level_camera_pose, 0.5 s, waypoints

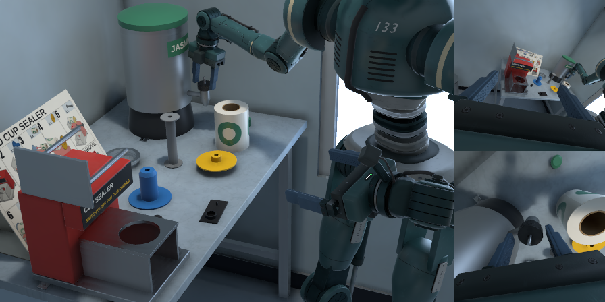R -100 939 2172, -12 99 4, 77 12 -63, 58. L 124 626 1054, -72 14 68, 65 -19 74, 110. Base. Camera 1114, -2 48 88, 100 3 0
R475735793488599504577512437058 L531656513428514568565481574110 B500500500

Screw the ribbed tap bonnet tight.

R475735793488599503599511509032
